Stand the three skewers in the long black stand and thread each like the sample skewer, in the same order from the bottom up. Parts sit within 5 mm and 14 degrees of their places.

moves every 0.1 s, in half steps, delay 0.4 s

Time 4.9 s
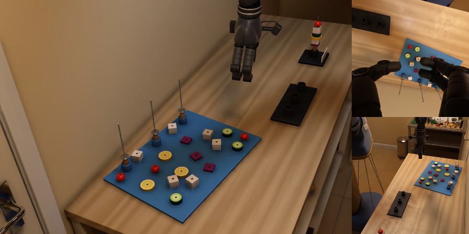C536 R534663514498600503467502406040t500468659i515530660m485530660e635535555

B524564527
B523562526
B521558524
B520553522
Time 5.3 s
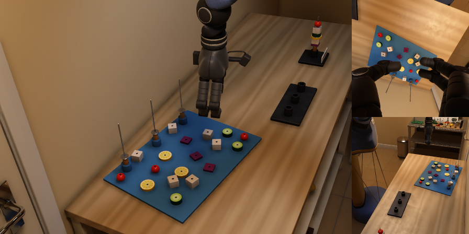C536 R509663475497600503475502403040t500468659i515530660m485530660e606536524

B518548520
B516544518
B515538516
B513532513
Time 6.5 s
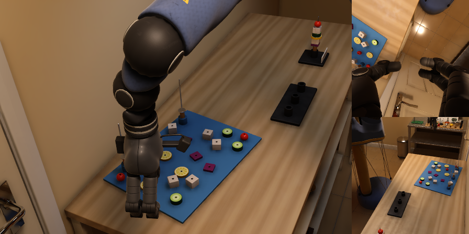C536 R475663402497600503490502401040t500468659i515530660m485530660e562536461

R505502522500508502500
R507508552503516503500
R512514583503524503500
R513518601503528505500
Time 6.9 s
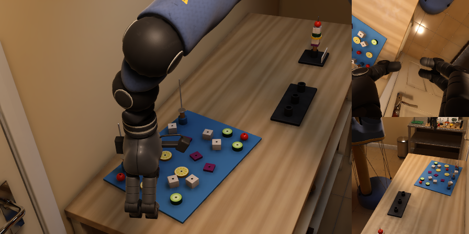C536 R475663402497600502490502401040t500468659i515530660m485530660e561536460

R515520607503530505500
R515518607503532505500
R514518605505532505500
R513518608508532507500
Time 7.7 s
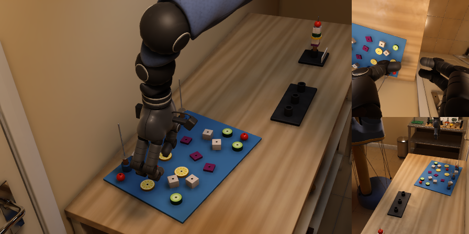C536 R478670436493600506458502409040t500468659i515530660m485530660e577550477

R513518610506532507500
R514520612505532505500
R513518610507532505500
R513518608507532505500e517522513
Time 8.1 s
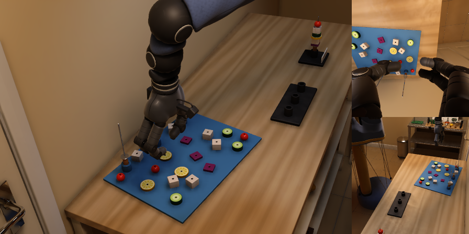C536 R481675462491599510436502423040t500468659i515530660m485530660e587554482

R513518608506532507500e515520511
R513516608506532507500
R513516610506532507500
R513518610505532505500
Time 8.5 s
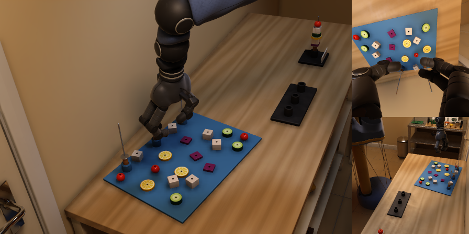C536 R483680486490598515420501440040t500468659i515530660m485530660e594560487

R513518608505530505500
R511518608506530507500
R511518608506532507500
R512518606506532507500e484534512
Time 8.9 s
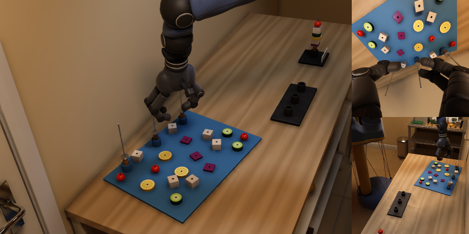C536 R485685509490598520408499460040t500468659i515530660m485530660e597564489

R510526594505526505500
R506536578505518503500
R504544556504510501500
R502546536
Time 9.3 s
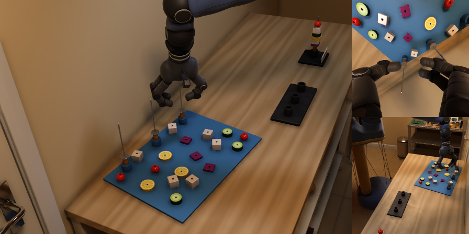C536 R487690532492597524402496482040t500468659i515530660m485530660e597571492

R500538520
R502526510
R503510503
R502500500
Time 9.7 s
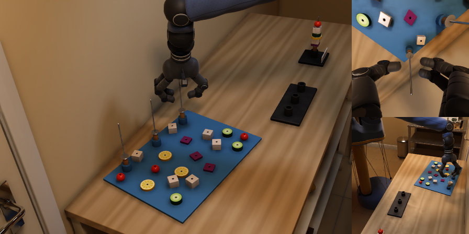C536 R488699548493596526400495493040t500468659i515530660m485530660e594578494

hold
hold
hold
hold
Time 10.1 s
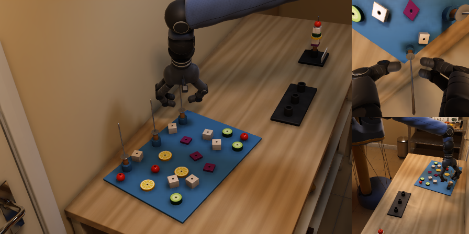C536 R488705550493596527400495493040t500468659i515530660m485530660e592582495

R502494498
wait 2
R502496498
hold
R502500498
R503514497
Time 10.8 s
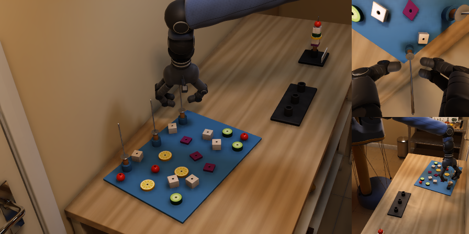C536 R488705550493596527400495493040t500468659i515530660m485530660e592582495

R503532497
R503548497
R503550497
R503540497
R503526497
R503512497
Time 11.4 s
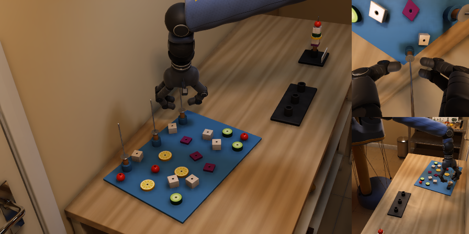C536 R488708550493596527400495493040t500468659i515530660m485530660e592585496

hold
hold
R502494498
Rt500506500i500496500m500496500
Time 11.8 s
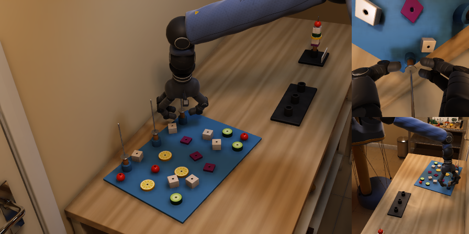C536 R488718550493596527400495493040t500468659i515530660m485530660e591590497

Rt500507500i500495500m500495500
Ri500495500m500495500
Ri500495500m500495500
Rt500502500i500495500m500495500
Ri500495500m500495500
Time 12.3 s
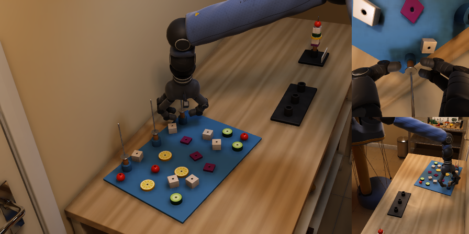C536 R488718550493596527400495493039t500469659i515530660m485530660e591591497

Rt500503500i500495500m500495500
Rt500503500i500495500m500495500
Rt500504500i500495500m500495500
Rt500504499i500495500m500495500
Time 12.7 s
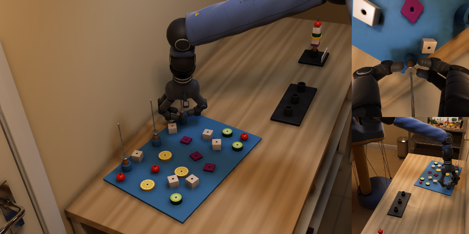C536 R488718550493596527400495493028t500475659i515524660m485524660e591591497

Rt500504499i500495500m500495500
Rt500504500i500495500m500495500
Rt500501500i500495500m500495500
Rt500498500i500495500m500501500
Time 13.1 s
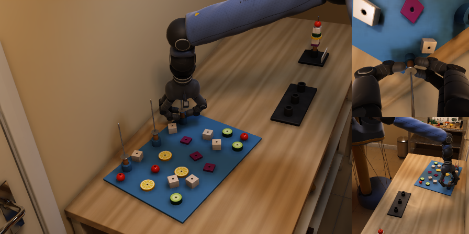C536 R488718550493596527400495493018t500478659i515518660m485518660e591591497

Ri500495500
Rt500502500i500500499m500498499
Rt500505499i500500499m500496499
Rt500507498i500499499m500494498
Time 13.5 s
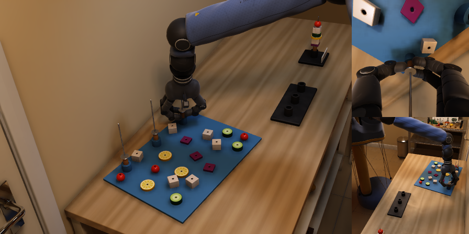C536 R488718550493596527400495493009t500482659i515512660m485513661e591591497

Ri500498499m500495498
Rt500505498i500497499m500494498
hold
Rm500494497
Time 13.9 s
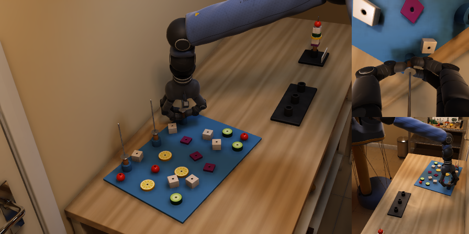C536 R488718550493596527400495493007t500482659i515509659m485513660e591591497

Rm500494497
hold
R502488498
R502478498
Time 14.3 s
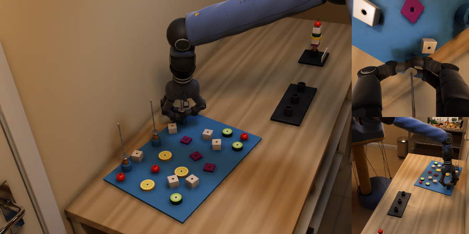C536 R488718550493596527400495493003t500484658i515508659m485512661e591591497

R502464498e495490497
R503454497t500503499i500500501m500495497
R505440497
R513436501
R539448512500498500500
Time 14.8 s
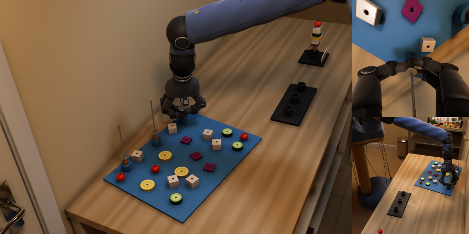C536 R488716550493596527400495493003t500484658i515507659m485511661e591590497

R570470520500494500500
R591484526498492500500
R602488529498492500500
R605492531498494500500e552460487
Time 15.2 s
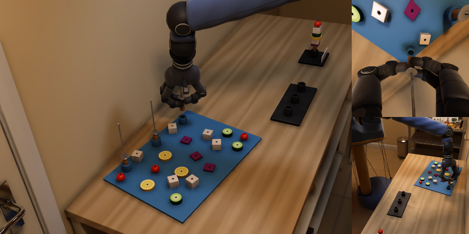C536 R490705550493596527400494493003t500484658i515507659m485512661e593582495

R605492531498494500500e550462485
R603492531498494500500
R604494529498492500500
R605494531498492500500
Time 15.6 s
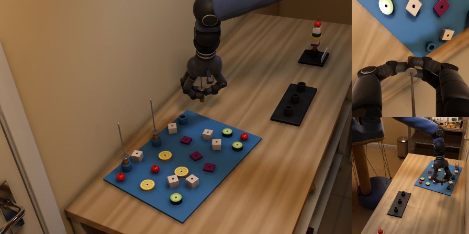C536 R509702556491596526401494487003t500484658i515507659m485512661e605571492

R605492531498494500500
R605492531500494500500
R605492531500492500500
R603492531498492498500
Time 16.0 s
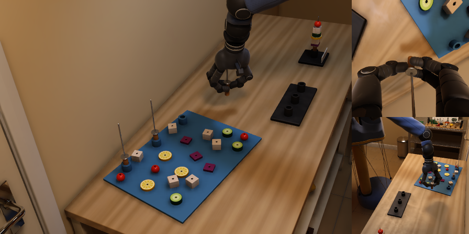C536 R530701563489596525402494482003t500484658i515507659m485512661e618562488

R603492531498494498500
R603494531498494500500
R603494531500494500500e531498491
R602492529500494500500e527498492
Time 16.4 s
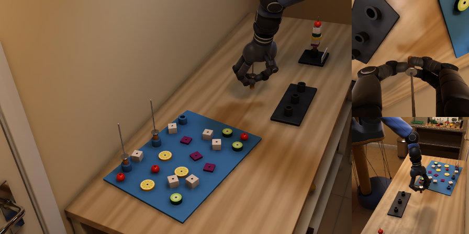C536 R549700569488596524403493478003t500484658i515507659m485512661e630557484

R603492531498492500500
R600492530498492500500
R596496529500494500500
R567510527500496500500
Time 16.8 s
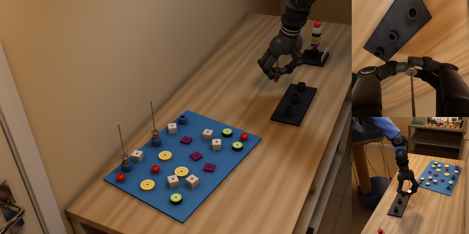C536 R574700577487597521404493472003t500484658i515507659m485512661e639554481

R531526522
R506532511
R499524504
R498512498
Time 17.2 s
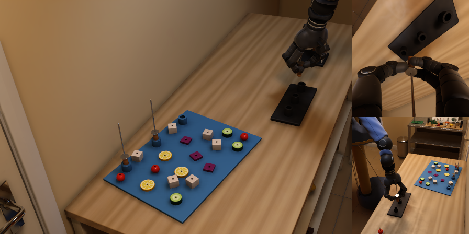C536 R595699584485597520406492468003t500484658i515507659m485512661e647553478

hold
hold
hold
hold
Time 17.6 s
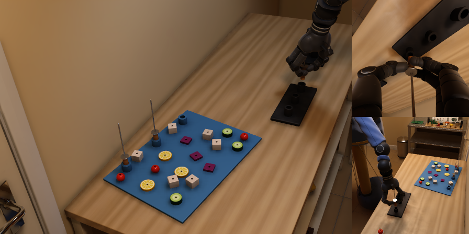C536 R597706586485597519406492467003t500484658i515507659m485512661e647558481

hold
R498498498
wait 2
R498496498
hold
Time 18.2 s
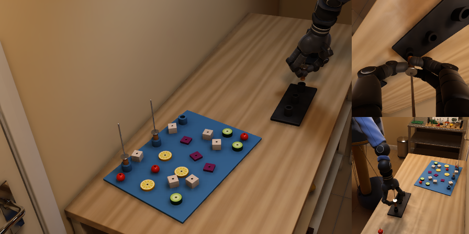C536 R597706586485597519406492467003t500484658i515507659m485512661e647558481

Rt500502500m500494497
R499502496502500500500
R499510496507500496500
R497516497509500496500
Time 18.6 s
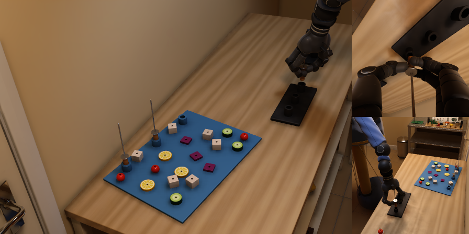C536 R596706586485597520406492467003t500484658i515507659m485512661e647558481

R497516497
R499516496
R502516498
R500518498
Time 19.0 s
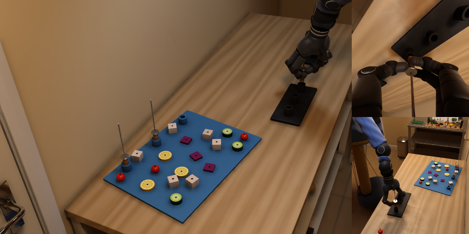C536 R596708586486596522406494467003t500484659i515507659m485512661e646558481

R500522498
R500524498
R500520498
R500510498
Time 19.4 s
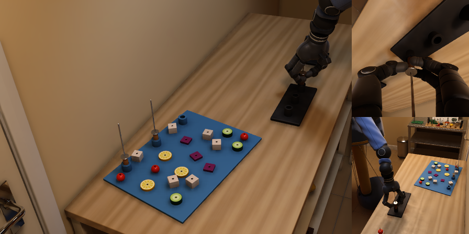C536 R596712586487596524406495467003t500484659i515507659m485511661e646560482

hold
Rt500503499m500493495
hold
hold
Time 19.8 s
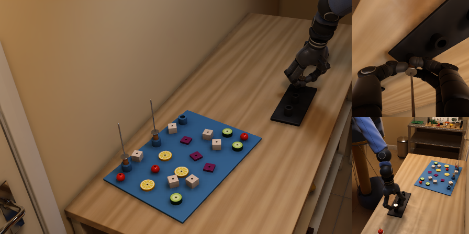C536 R596716586487596524406495467003t500484658i515507659m485511661e645563484

Rt500502499i500499500m500496498
Rt500500501i500500501m500499500
Rt500498500i500501500m500501500
Rt500497500i500503500m500503500
R500502498t500495500i500505500m500504499
Rt500492501i500513501m500508499
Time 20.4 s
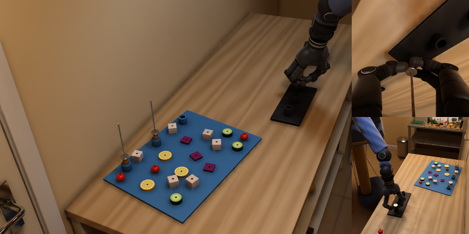C536 R596716586487596524406495467002t500485658i515507658m485511660e645563484

Rt500482502i500518502m500517499
Rt500477504i500527503
Rt500488502i500525502m500510500
Rt500499501i500513501
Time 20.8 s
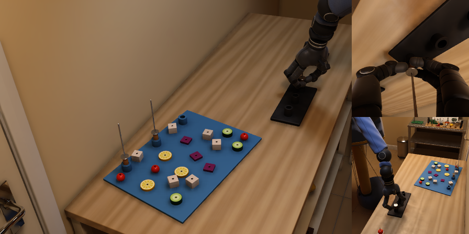C536 R596717586487596524406495467006t500483657i515508657m485514661e645563484

Rt500505499i500500501
Ri500494500
Rt500502499i500494500
hold
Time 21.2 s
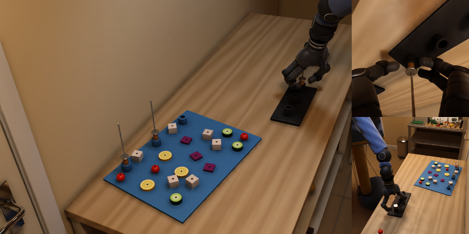C536 R596717586487596524406495467046t500463660i515533660m485530660e645564484

hold
R504484483
R509468465
R514450452
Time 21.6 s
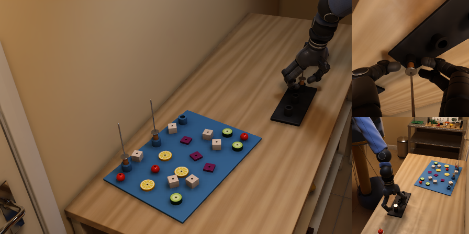C536 R596717586487596524406495467042t500467659i515533660m485530660e645564484

R510444443
R479450439
R442464439
R414480443
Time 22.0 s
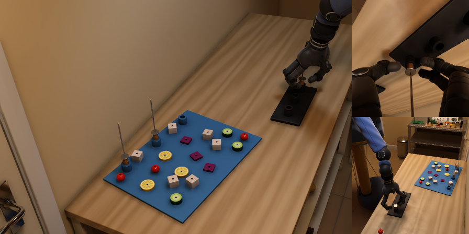C536 R597716584487596524406495467041t500468659i515531660m485530660e647560482

R403488449
R399492448
R399490448e452504516
R401488448
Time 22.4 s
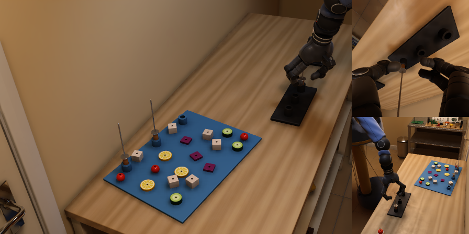C536 R595705573486596524406495467041t500468659i515531660m485530660e651551475

R401488448
R401490449
R401490449
R401488449
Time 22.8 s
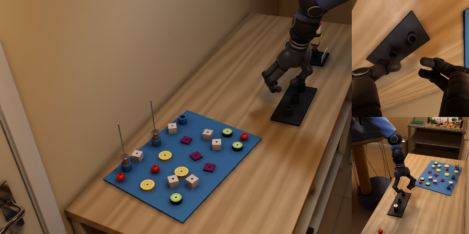C536 R572703561487596524406495467041t500468659i515531660m485530660e644549476

R401488448
R403488449
R403490449500500502500
R403490449
